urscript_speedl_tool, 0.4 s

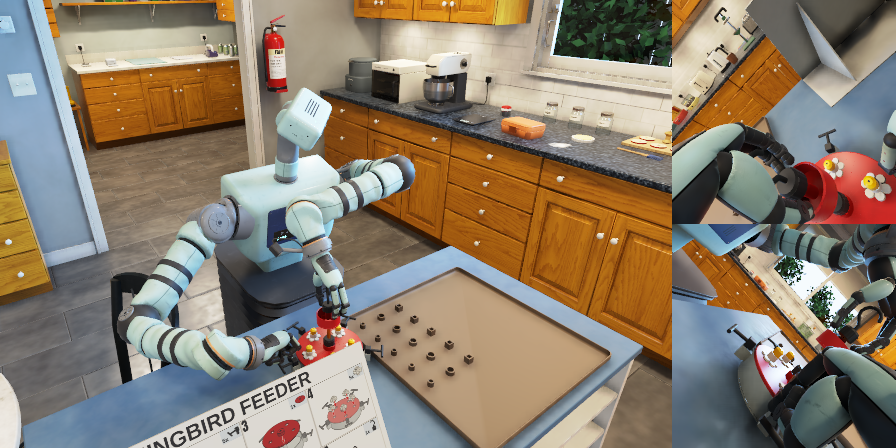R -106 711 761, 33 91 27, 70 -42 58, 0, tips 18 37 68, 15 40 105, 5 37 63. L -20 602 799, -1 100 0, -65 0 76, 38, tips 12 -14 105, 20 -65 106, 6 -65 105. Base. Camera 752, 0 45 89, 100 1 0

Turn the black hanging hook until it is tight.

speedl(in_tool([0.000, 0.000, 0.000, 0.00, 0.00, 0.00]), a=5) # right
rq_move(255) # right
set_thumb([0.000, 0.000, 0.000]) # right
set_index([0.000, 0.000, 0.000]) # right
set_middle([0.000, 0.000, 0.000]) # right
speedl(in_tool([-0.001, 0.000, -0.002, 0.01, -0.01, -0.51]), a=5) # left
rq_move(135) # left
set_thumb([0.000, 0.000, 0.000]) # left
set_index([0.000, 0.000, 0.000]) # left
set_middle([0.000, 0.000, 0.000]) # left
set_base([0.000, 0.000, 0.000])
